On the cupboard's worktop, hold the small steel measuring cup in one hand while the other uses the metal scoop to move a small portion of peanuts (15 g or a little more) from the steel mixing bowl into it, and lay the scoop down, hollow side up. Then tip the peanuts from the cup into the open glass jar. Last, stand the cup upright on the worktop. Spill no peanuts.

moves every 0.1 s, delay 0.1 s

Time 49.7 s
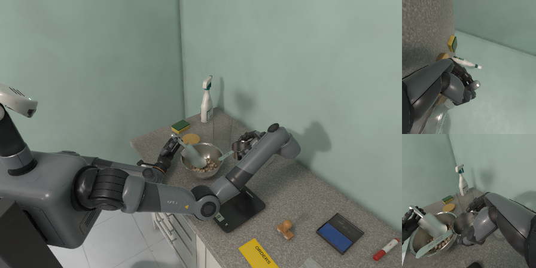C537 R547673450427567515517497598066t517504624i527584625m506591625r484583621e507669375 L474681474560431539509457410015t517469623i525438625m506438624r486440621e366680432

Ri502493500m498487499r497498500
Ri502493500m498487499r497498500
Rt500521499i502493499m498487498r497498500
Ri502493499m498487498r497498500
Ri502493500m498487499r497498500 Lr500507497
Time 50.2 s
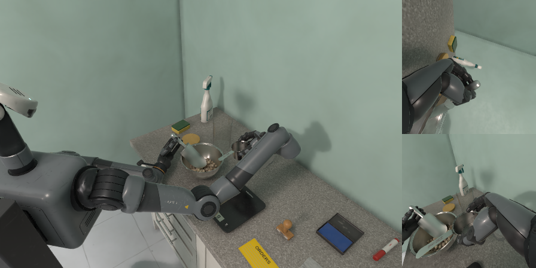C537 R547673450427567515517497598066t517504624i527584625m506591625r484583621e507669375 L474681474560431539509457410015t517469623i525438625m506438624r486440621e366680432

Ri502493500m498487499r497498500
Ri502493500m498487499r497498500
Ri502493500m498487499r497498500
Ri502493500m498487499r497498500
Ri502493500m498487499r497498500 L502496499501502501500
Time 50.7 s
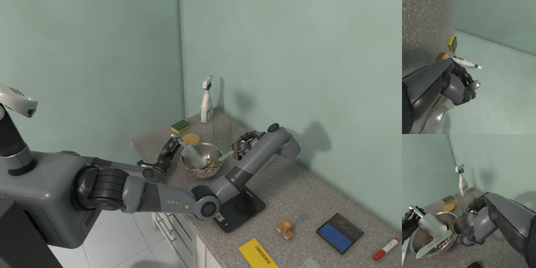C537 R547673450427567515517497598066t517504624i527584625m506591625r484583621e507669375 L474681474560431539509457410015t517469623i525438625m506438624r486441621e366680432

Ri502493500m498486499r497498500 L506491498502505503500
Ri502493500m498486499r497498500 L509486497504507505500
Ri502493499m498487498r497498500 L512482496505509507500e494486515
Ri502493499m498487498r497498500 L515481495506511509500e494482517
Ri502493499m498487498r497498500 L517480494506512509500e495481516
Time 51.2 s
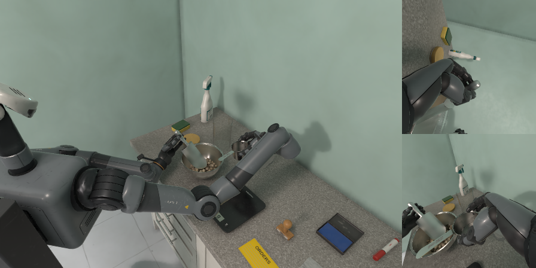C537 R547673450427567515517497598066t517504624i527584625m506591625r484583621e507669376 L479675472571435527502463407015t517469623i525438625m506438624r486441620e365676436

Ri502493500m498487499r497498500 L518482493507513509500
Ri502493500m498487499r497498500 L518484492507513510500
Ri502493500m498487499r497498500 L518486492507512510500
Ri502493500m498487499r497498500 L519486492507512510500
Ri502493500m498487499r497498500 L520487492507512510500
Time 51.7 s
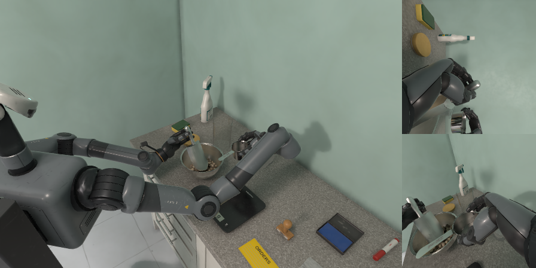C537 R547673450427567515517497598067t517504624i527584625m506591625r484583621e507669375 L490667467585448501485474405015t517469623i525437625m506439624r486441620e363666443

Ri502493500m498487499r497498500 L519487493506512509500e505474508
Ri502493500m498487499r497498500 L517488494506511508500
Ri502493500m498487499r497498500 L516490494505510508500
Ri502493500m498486499r497498500 L512492495504508506500
Ri502493500m498486499r497498500 L507494497503505504500
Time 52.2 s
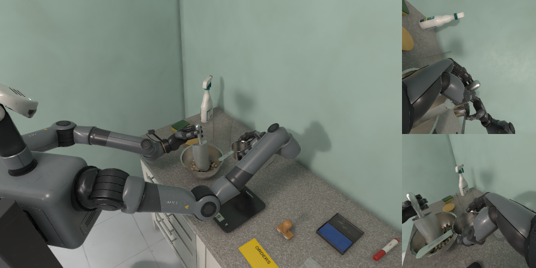C537 R547673450427567515517497598066t517504624i527584625m506591625r484584621e507670376 L501661463590463478469480407015t517469623i525437625m506439624r486441620e366653447

Ri502493499m498486498r497498500 L503497498
Ri502493499m498487498r497498500 L501499500500501501500
Ri502493499m498487498r497498500
Ri502493500m498487499r497498500 Lt503469487i498520492r500505498
Ri502493500m498487499r497498500 L499500500
